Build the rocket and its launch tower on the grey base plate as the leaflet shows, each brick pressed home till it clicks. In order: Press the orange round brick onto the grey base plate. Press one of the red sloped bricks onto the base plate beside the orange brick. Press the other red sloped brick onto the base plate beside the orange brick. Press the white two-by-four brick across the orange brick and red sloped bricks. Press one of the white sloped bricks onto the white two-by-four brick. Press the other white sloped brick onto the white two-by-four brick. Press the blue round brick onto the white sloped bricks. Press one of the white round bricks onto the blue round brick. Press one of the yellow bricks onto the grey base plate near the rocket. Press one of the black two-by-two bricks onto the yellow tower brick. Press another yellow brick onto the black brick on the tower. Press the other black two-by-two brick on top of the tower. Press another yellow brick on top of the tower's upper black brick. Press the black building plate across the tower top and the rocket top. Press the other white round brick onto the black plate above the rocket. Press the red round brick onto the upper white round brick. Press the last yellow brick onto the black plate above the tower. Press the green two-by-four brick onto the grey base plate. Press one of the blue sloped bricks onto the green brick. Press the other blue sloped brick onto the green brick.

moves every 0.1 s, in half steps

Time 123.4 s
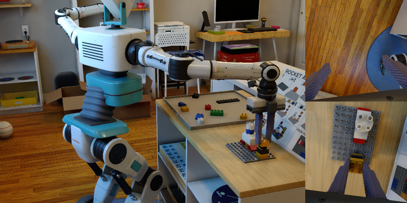C519 R595646554500600500597500525031e520575558 L429606824500600500566500425128e369549780

R502504501
R502510501
R500510500
R500506500
R500506500
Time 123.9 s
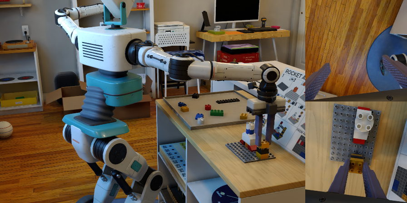C519 R595648554500600500597500525031e520575558 L429606824500600500566500425128e369549780

R500508500
R500512500
R500518500
R500522500e501508498
R500520500e500508500
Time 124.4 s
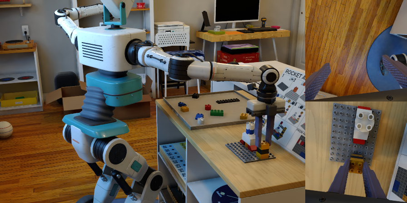C519 R595649554500600500597500525031e520575558 L429606825500600500566500425128e369549780

R500522500e500504500
Re500502500
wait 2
R500512500
R500504500502500501519
R500502500
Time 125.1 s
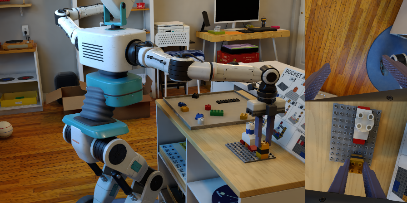C519 R595649554500600500597500525031e520576558 L429606824500600500566500425128e369549780

R500502500500500500500
hold
R500496500500500500489
R500484500
R500466500
